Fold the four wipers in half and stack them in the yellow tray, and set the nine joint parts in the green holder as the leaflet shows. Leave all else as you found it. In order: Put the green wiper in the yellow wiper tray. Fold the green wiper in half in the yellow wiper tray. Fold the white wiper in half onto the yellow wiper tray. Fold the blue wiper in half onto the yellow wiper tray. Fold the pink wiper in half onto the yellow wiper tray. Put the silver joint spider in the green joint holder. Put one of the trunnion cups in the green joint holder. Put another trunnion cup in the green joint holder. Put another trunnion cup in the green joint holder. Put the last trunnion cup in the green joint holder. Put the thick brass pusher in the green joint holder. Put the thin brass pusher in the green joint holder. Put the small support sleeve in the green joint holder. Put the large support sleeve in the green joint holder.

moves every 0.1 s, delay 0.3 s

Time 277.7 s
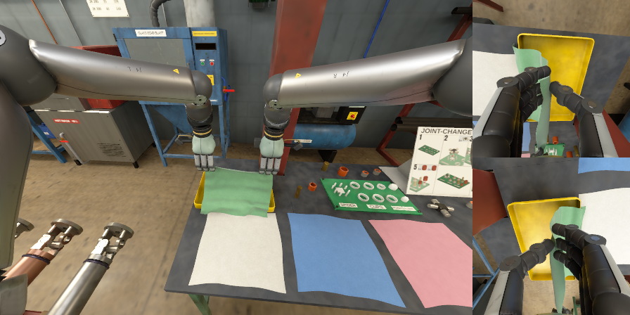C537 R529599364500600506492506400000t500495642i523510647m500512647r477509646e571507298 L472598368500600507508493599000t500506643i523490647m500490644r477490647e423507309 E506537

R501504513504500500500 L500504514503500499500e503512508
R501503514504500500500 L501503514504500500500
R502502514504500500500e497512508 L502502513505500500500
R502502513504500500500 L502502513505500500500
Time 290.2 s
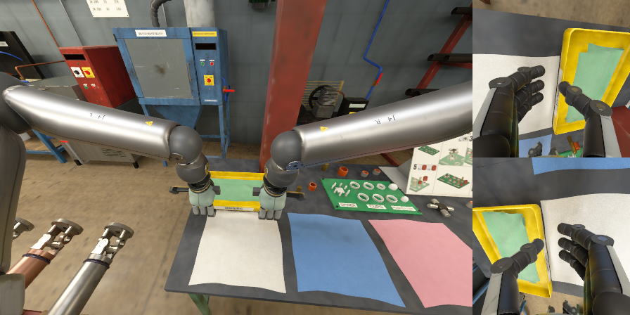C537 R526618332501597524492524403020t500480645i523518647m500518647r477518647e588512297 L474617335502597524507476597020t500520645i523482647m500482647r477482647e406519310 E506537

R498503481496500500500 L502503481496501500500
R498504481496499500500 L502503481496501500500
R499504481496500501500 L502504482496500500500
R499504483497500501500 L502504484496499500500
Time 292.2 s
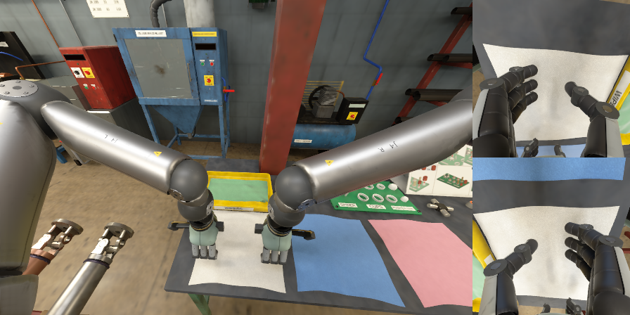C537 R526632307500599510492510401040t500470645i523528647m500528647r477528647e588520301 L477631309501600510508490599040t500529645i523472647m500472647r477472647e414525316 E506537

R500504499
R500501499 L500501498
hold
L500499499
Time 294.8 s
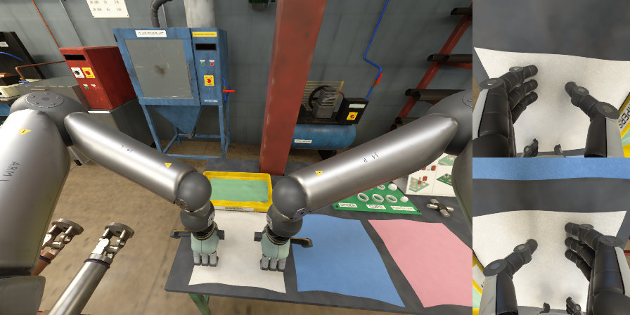C537 R526638306500600510492510401040t500470645i523528646m500528646r477528647e586524303 L477637308501600509508491599040t500530645i523472647m500472647r477472647e416530319 E506537

R501502506 L500501506i500503500
R501502506i500496501m500497500 L500501506
R501502507i500493501 L500501506501500500500i500507499
R501502507i500491500m500499500 L501501506i500507499
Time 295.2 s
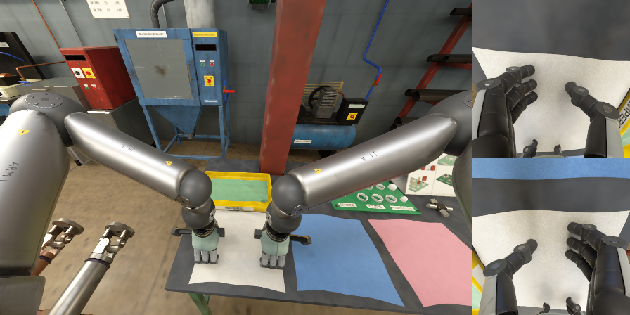C537 R526637308500600509492509401042t500470645i523533647m500530647r477528647e587524304 L477637310500600509508491599040t500530645i523468647m500472647r477472647e415530319 E506537

R501503507i500488499 L501501506i500508499m500500501
R501503507i500485499 L501500505i500503500
R501503507i500483498 L500501504i500499500
R501503507i500484498 L500501505
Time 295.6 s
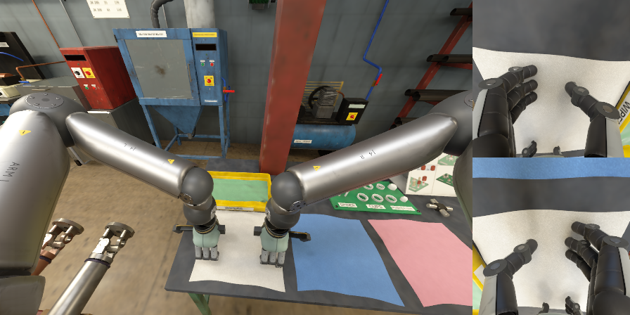C537 R527637310501600508492508401040t500470645i523537648m500528647r477528647e587524304 L477637313500600510508490599040t500530645i523474646m500472646r477471647e415530319 E506537

R501502506i500487498 L500501505m500502500
R501502505i500497499r500499500 L500501506m500504500
R501502506501500500500i500505501 L500501506m500506499
R501502506i500508501 L500501505m500507499
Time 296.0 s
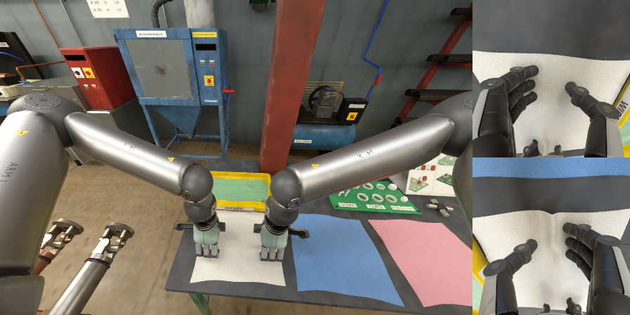C537 R527638312501600509492509401041t500470645i523523646m500529647r477529647e587525304 L477637314500600509508491599044t500530645i523473646m500468647r477472647e415530319 E506537

R501502506m500494500 L501501505m500507499
R501502506m500491500 L501501505m500506499
R501502507i500502500m500489499 L500501505
R501502507m500487499e497498500 L500501505m500500501
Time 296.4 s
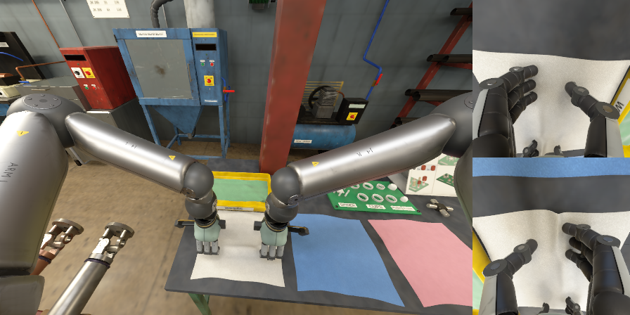C537 R527637314500600509493509401048t500470645i523526646m500535647r477528647e588525304 L478637317500600510508490599041t500530645i523473646m500472646r477472647e414530319 E506537

R501502506m500488499e497499500 L500501505m500498501
R501502505m500491499 L500501506m500497501r500505500
R501502505m500493499 L500501506r500507500
R501501506 L501501505r500507500
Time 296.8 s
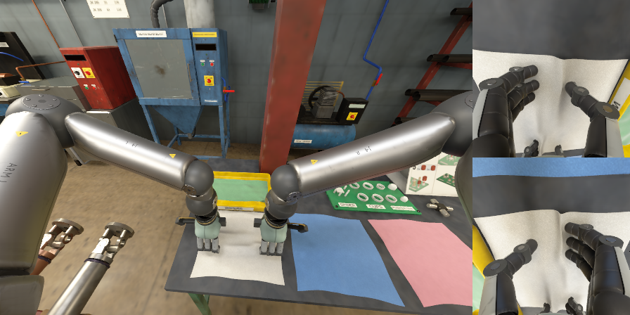C537 R527637316501600509492509401040t500470645i523528646m500528647r477528647e587524303 L478636319501600509508491599038t500530645i523472646m500474647r477467647e414530319 E506537

R501501506 L501501505r500507500e504497501
R501501505m500498500 L500501505
R501501504i500500501m500500499 L500501505
R501501504m500501500 L500501504m500504500r500499500
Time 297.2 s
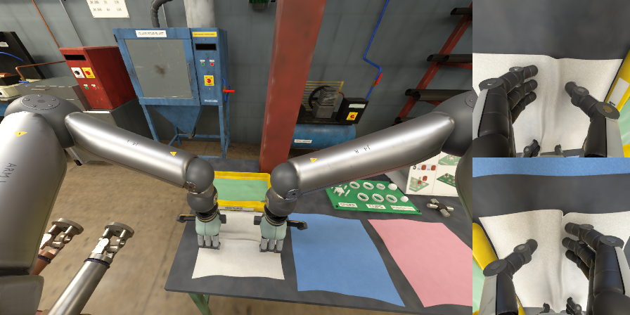C537 R527637318500600509492509401035t500470645i523528646m500523646r477529646e588524303 L478637321501600509508491599041t500530645i523472646m500471647r477472647e414530318 E506537

Rm500501500
Rm500502500 L500501502m500506499
Ri500496500m500502500 Lm500506499r500499499
Rm500502500
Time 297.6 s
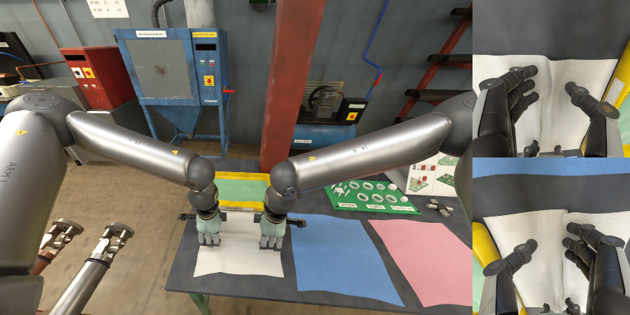C537 R527638320501600509492509401036t500470645i523531647m500524646r477528646e588525304 L478637322501600509508491599043t500530645i523472646m500469647r477474647e414530319 E506537

Ri500495500m500502500 Lm500504500r500499500
Ri500494500m500502500 Lm500499500
Li500500501
Ri500493499
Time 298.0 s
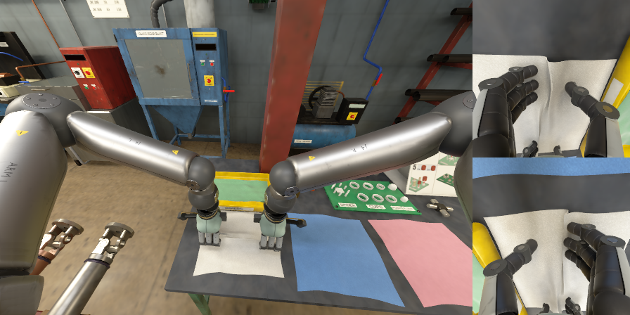C537 R527637319501600509492509401039t500470645i523531647m500526646r477528646e587525303 L478637322501600510507490599038t500530645i523472646m500474646r477472646e414530318 E506537

L500501500498500500500m500498500
Ri500492499 L500502500495500500500
L500502500493500501500
L500502500493500501500
R500501500 L500501500494500500500
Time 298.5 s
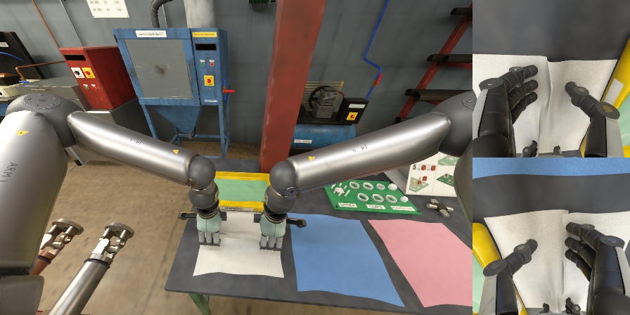C537 R527638319501600509492509401040t500470645i523529646m500528646r477528646e587525303 L478637323500600507507493599040t500530645i523472646m500472646r477472646e414530319 E506537

L500500499494500500500
Ri500499500 L500499499493500500500i500499500
Ri500501501m500500501 L500499499493501500500
L500500497
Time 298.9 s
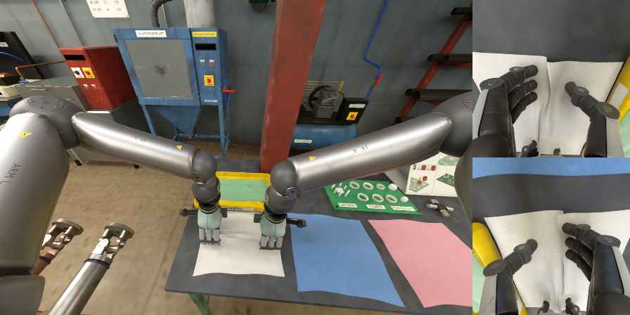C537 R527638319500600510493510401040t500470645i523524646m500528646r477529646e588525303 L478637323499600497507503600040t500530645i523472647m500472646r477472647e414531319 E506537

Ri500502501 L500501495498500501500
Ri500503500 L500501494t500499500
L500501494499500500500
Ri500504500 L499501494t500496500
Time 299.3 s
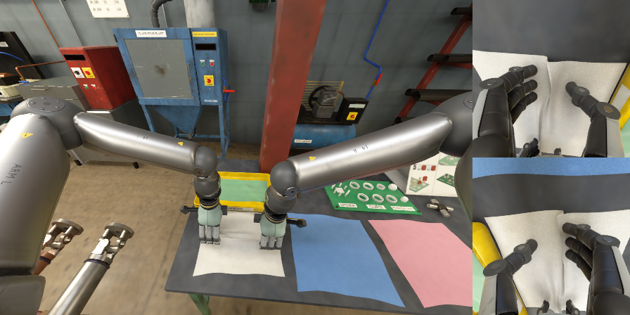C537 R527638319500600510493510401041t500470645i523524647m500528647r477528646e588525303 L478637323499600491508509599042t500531645i523472647m500472646r477472647e414532319 E506537

L499501494
Ri500503500 L500501494t500495500
Ri500503500 L500501494
L499501494
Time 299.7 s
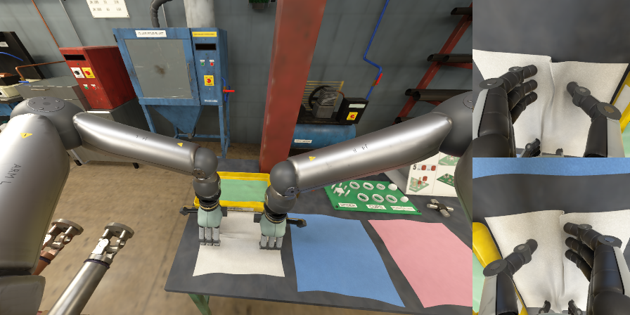C537 R527638319501600510493510401041t500470645i523527647m500528647r477528646e587525303 L478637321499600491507509599043t500532645i523472647m500472646r477472647e414532319 E506537

Rm500499500 L499501494t500495499
L499501494
L500501494
L500501494
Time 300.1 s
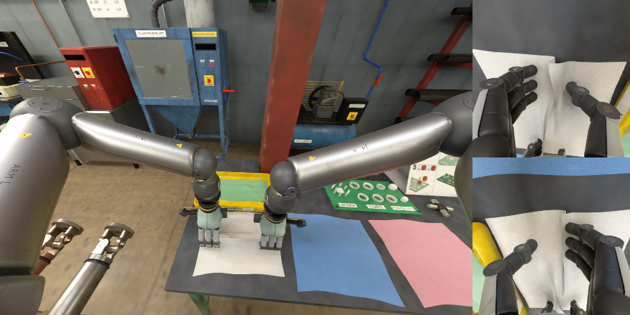C537 R527638319501600510493510401041t500470645i523528646m500529647r477528646e587525303 L478637320499600491507509599041t500531645i523472647m500472646r477472647e414532319 E506537

L500501494
Rm500498501 L499501494
L499501495
L499501496
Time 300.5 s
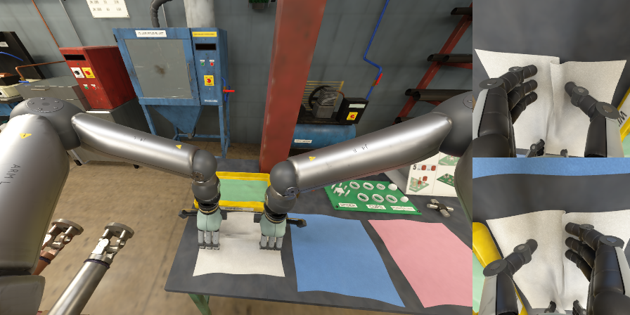C537 R527638319501600510493510401041t500470645i523528646m500528646r477528646e587525303 L478637318499600491507509599040t500529645i523472647m500472646r477472647e414532319 E506537

Ri500501501 Lt500497500
Ri500499500 L500501497
hold
Rm500499500 Lt500499500i500499500m500498500r500498500
L500501498t500504500i500495500m500495500r500495500
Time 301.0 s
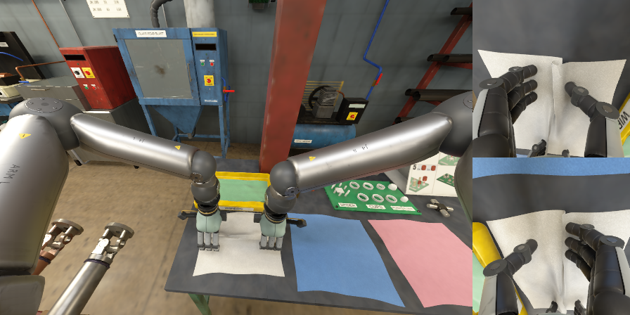C537 R527638319501600509493509401040t500470645i523528646m500528647r477528646e588525303 L478637318499600491507509599040t500529645i523471647m500472646r477472647e414532319 E506537

L500501499t500509500i500492500m500492500r500492500
L500501500t500514500i500489500m500489500r500489500
L500500502t500519500i500489500m500489500r500489500
Lt500520500
L500501502t500518500
L500501503t500515499
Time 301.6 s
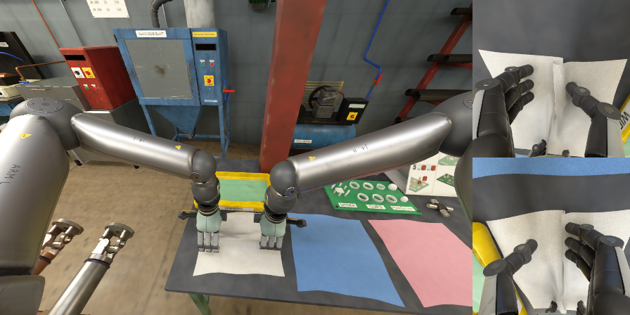C537 R527638320501600510493510401040t500470645i523528646m500528647r477528646e587525303 L478637318499600491508509599050t500532644i523465647m500465646r477465647e414532319 E506537

L500501503
L500501502
Ri500499501 L500500502t500506500
L500500502
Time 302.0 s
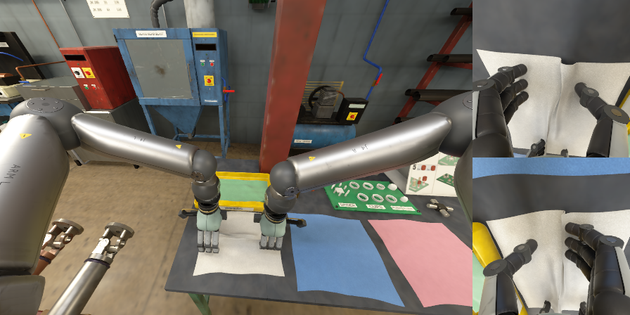C537 R527638320501600510493510401040t500470645i523528646m500528647r477528646e587525303 L478637319499600491508509599071t500546644i523457647m500457646r477457647e414532319 E506537

L500500502t500499501
L500501500502500500500t500496501
L500501499505500500500t500495501
Ri500499500 L500502498506500499500t500495501
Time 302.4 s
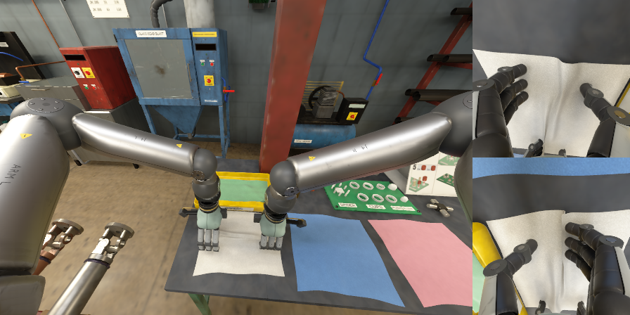C537 R527638320501600509493509401040t500470645i523528647m500528647r477528646e587525303 L478637320499600491508510599077t500552644i523457647m500457646r477457647e414532319 E506537

L500502498507500499500t500495501
L500501498507500500500t500496500
L501499498507500500500t500499500m500501500r500501500
L500499499507500499500t500499499m500500501r500499500e502496499
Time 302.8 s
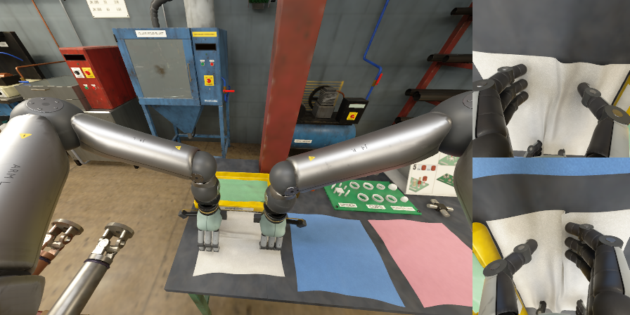C537 R527638319501600509492509401040t500470645i523528647m500528647r477528646e587525303 L478637320500600497508504600074t500548645i523457647m500457646r477457647e413532319 E506537

L500499499506500499500
Rm500500499 L501500499504500499500t500499500
hold
hold
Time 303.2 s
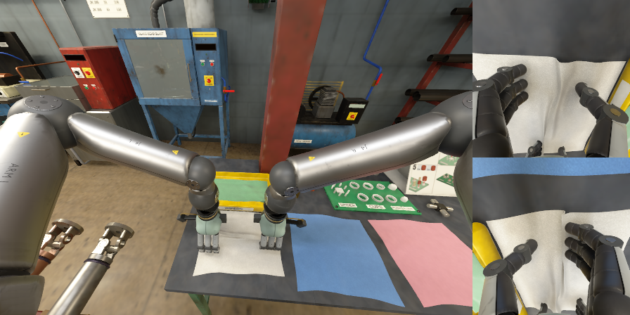C537 R527638320501600509493509401040t500470645i523528647m500528647r477528646e587525303 L478637320500600507508493599071t500545645i523457646m500457647r477457646e414530318 E506537

Rm500501500 L501501500501500500500
Lt500498500i500502500m500502500r500502500
Ri500498500 L500502501t500495500i500505500m500505500r500505500
L500502502t500492500i500509500m500509500r500509500
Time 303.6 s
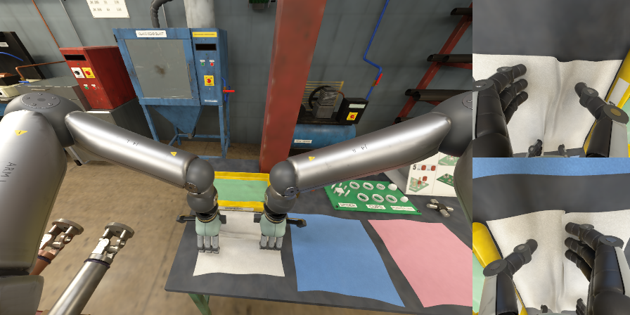C537 R527638320501600509492509401040t500470645i523528647m500527646r477528646e587525303 L478636320501600509508491599070t500545645i523457646m500457647r477457646e414530318 E506537

L500502503t500489500i500512500m500512500r500511500
L501502504t500488500i500512500m500507500r500511500
L501502504t500495500i500506500m500501500r500505500
L500502504t500495500i500504500r500505500
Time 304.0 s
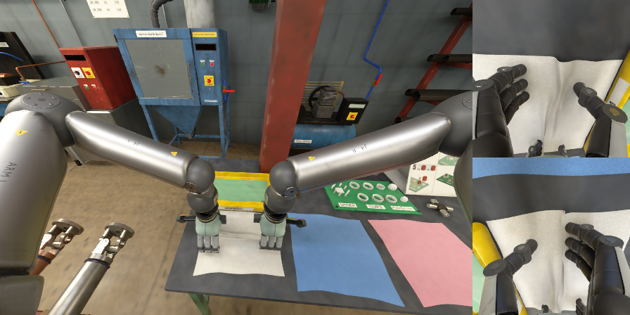C537 R527638320501600510492510401040t500470645i523528646m500528646r477528646e587525304 L478637320500600509508491599066t500541645i523458646m500458647r477461646e414530319 E506537

L500502504t500498499i500501500r500501500
L500502503t500494499i500503500m500506501r500502500
L500502503t500498500m500501501
L500502503t500497500m500503501r500502500
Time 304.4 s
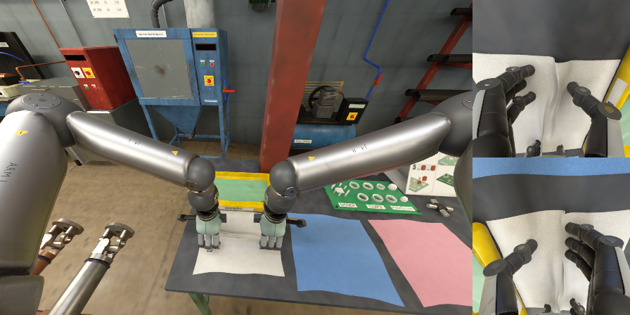C537 R527638320501600510492510401040t500470645i523528646m500528646r477528646e587525304 L478637321500600509508491599060t500533645i523468647m500455646r477470647e414530319 E506537

L500503503t500493498i500504499m500507500r500505499
L500503503t500501500i500501500m500504500r500501500
Rr500501501 Lt500501500m500501500
Lt500497500i500502500m500505501r500502500
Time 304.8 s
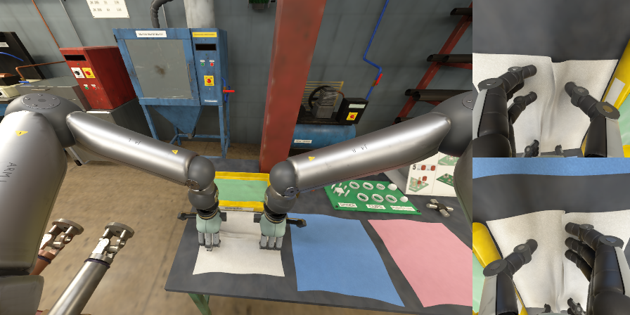C537 R527638320501600510492510401040t500470645i523528646m500528646r477528646e587525304 L478637322500600509508491599060t500529645i523471647m500452646r477471647e414530319 E506537

Lt500502501i500499500m500504501r500499500
L500502501m500508501
Rt500498500i500500501m500502501r500502501 Lt500505501i500497500m500519501r500496500
R500500500499500500500r500503500 L500500501500500500500t500504500m500523501
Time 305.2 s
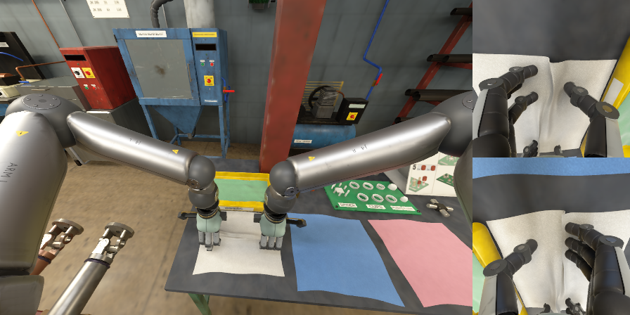C537 R527638320501600510492510401040t500470645i523528647m500528646r477528647e587525303 L478637323500600508508492599060t500527644i523473646m500449645r477474646e414530319 E506537

R500498500497500500500 L500498501498500500500m500526500
R500497498495500500500i500501500r500503500 L500497499496500501500m500519499
R500497495493500501500r500501500 L500497495494500501500m500504500
R500498493493500501500r500499500 L500498492493500500500m500497500
R499500493493500501500 L500499491493500500500m500495501
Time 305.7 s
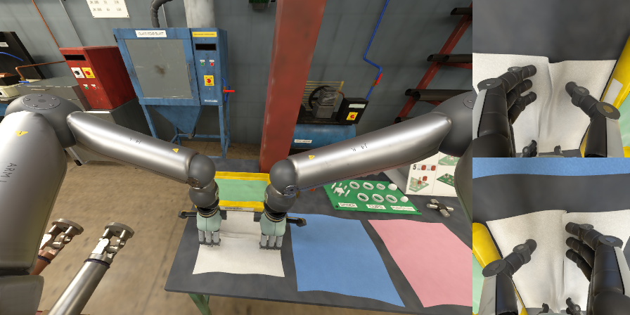C537 R527637319501600506492506400043t500469645i523529647m500530647r477530647e588525303 L478636322500600505508495600042t500531645i523470646m500471646r477470646e414530318 E506537

R499501494 L499500491
R500501495498500500500 L499501492498500500500
R500501496 L500502494
R500502498 L500502497
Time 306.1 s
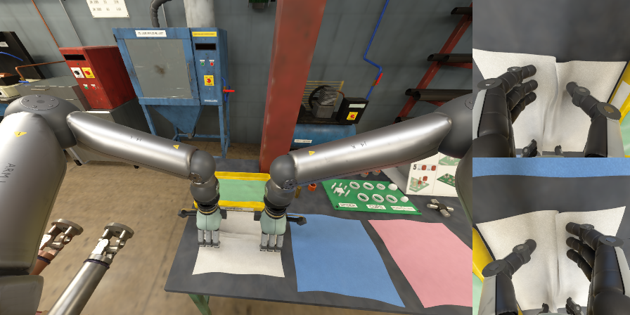C537 R527637317499600497492497400044t500469645i523529647m500530647r477530647e588526303 L478636320500600497508503600042t500531645i523470646m500472646r477470646e413531318 E506537

R500502499 L500502498
R500502499 L500502499
R500502498 L500501498
R500501497t500499500 L500500496
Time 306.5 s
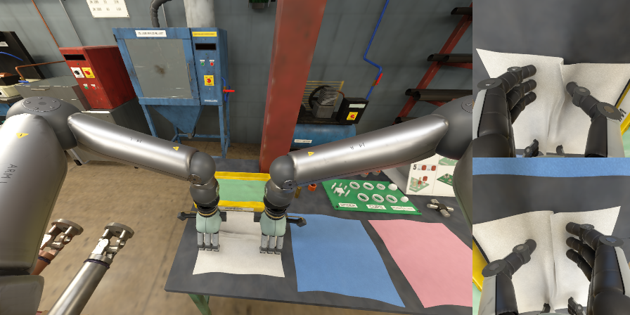C537 R527638316499600495492495400044t500469645i523529647m500530647r477530647e588526303 L478637318500600495508505600043t500531645i523470646m500470647r477470646e413532318 E506537

R500501496 L500500496
R500501495 L500500496
R500501495 L500500495
R500501495 L500500495
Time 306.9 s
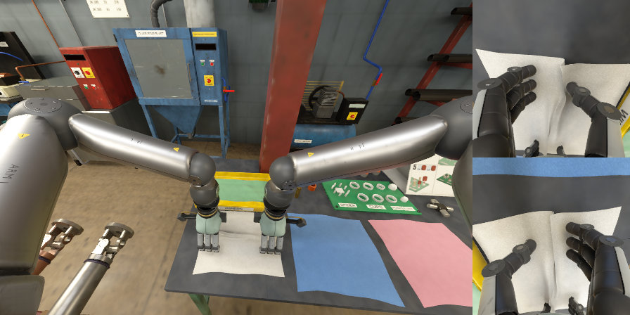C537 R527638316499600496492495400044t500468645i523529647m500530647r477530647e588526303 L478637317500600495508505600044t500532645i523470646m500470647r477470646e413532318 E506537

R500501495t500503500 L500500496
R500501495 L499500496
R500501494t500504500 L499500495t500499501
R500501494t500505500 L500500495
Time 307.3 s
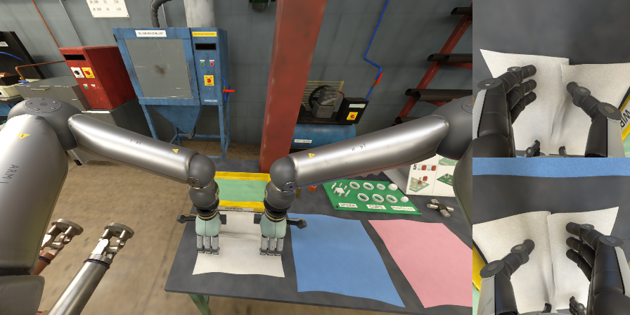C537 R527638315499600496492496400047t500466645i523529647m500530647r477530647e589526303 L478637316500600495508505600044t500532645i523470646m500470647r477470646e413532318 E506537

R500501495 L500500495
R500502495t500506499 L500500495t500497500
R500502495 L500501495
R500501494t500506499 L500501495t500496499
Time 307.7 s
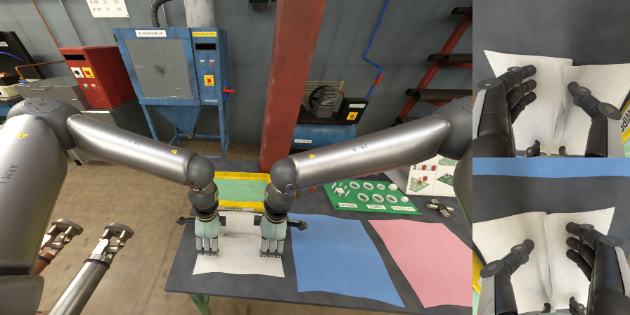C537 R527638313499600496492496400047t500466645i523529647m500530647r477530647e589526303 L477637314500600495508505600046t500534645i523470646m500470647r477470646e413532318 E506537

R500501494t500506499 L500500495t500495499
R500501495 L500500495
hold
hold
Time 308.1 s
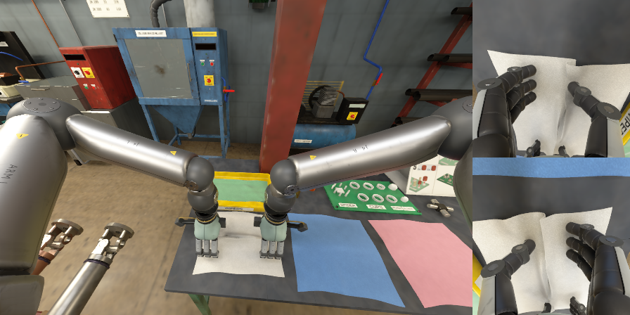C537 R527638312499600496492496400045t500468645i523529647m500530647r477530647e589526303 L477637313500600496508504600046t500534646i523470646m500470647r477470646e413532318 E506537

hold
hold
Rt500503500
R500501498500500500500t500504500i500495499m500496499r500496499 L500500499501500500500t500496500i500503500m500504500r500503500
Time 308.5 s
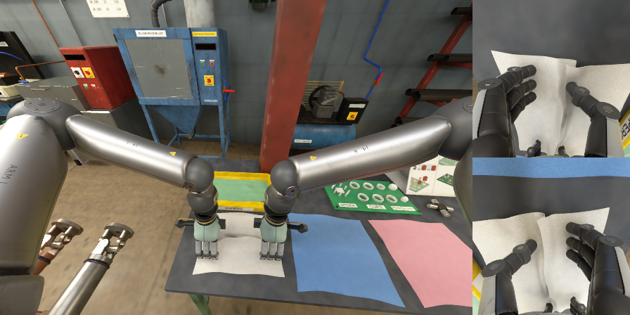C537 R527638312499600496492495400043t500470645i523529647m500530647r477530647e589526303 L477637312499600495508505600043t500531645i523470646m500470647r477470646e413532318 E506537

R501501499501500500500t500507501i500492500m500492500r500492500 L500500501t500493500i500507500m500507500r500507500e503498500
R501501500501500500500t500509501i500489500m500489500r500489500 L501500502502500500500t500490500i500510500m500510500r500510500
R501502501502500500500t500512500i500489500m500488500r500488500 L501501502502500500500t500488500i500511500m500512500r500511500
R501502501t500504499i500498500m500499500r500499500 L500501502502500500500t500498500i500501500m500501500r500501500
R500502501501500499500t500509497i500496499m500497499r500497499 L500501502502500500500t500493498i500502499m500503499r500502499
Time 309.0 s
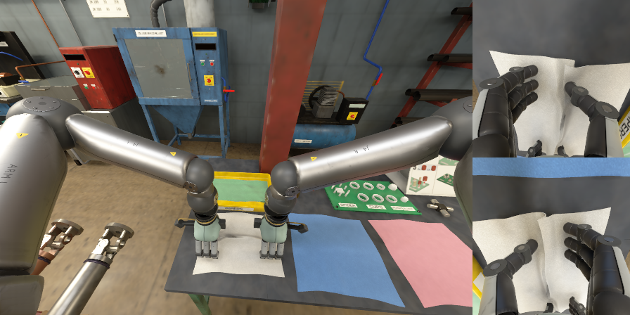C537 R527638312499600497492497400036t500471645i523524647m500525647r477525647e589526303 L477637313500600496508504600035t500528645i523474646m500475647r477474646e413531318 E506537

R500502501501500499500t500501499i500497500m500497500r500497500 L500501502t500488496i500505499m500505498r500505499
R501501502t500503499i500498499m500498499r500498499 L500500503501500500500t500486495i500508498m500508498r500508498
R501501504t500506499i500495499m500496499r500496499 L500500504
R501501504t500511497i500492498m500495498r500495498 L500500503t500493498m500505499r500505499
